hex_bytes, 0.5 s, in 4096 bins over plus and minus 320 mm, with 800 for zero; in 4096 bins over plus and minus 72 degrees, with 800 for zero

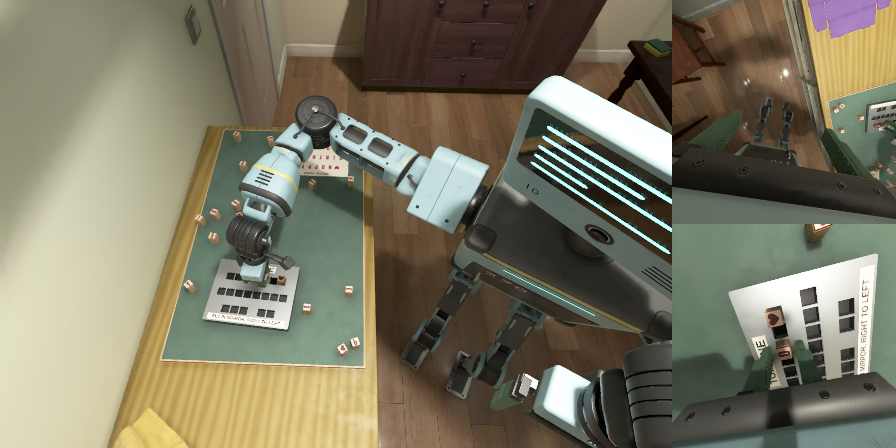R -190 897 414, 0 100 -1, -12 -1 -99, 31. L 251 503 35, 0 100 0, -84 0 53, 110. Base. Camera 949, 0 84 54, 100 0 0

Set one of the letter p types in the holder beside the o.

7BC7907337FF7FB898B73800800800800800800000800800800
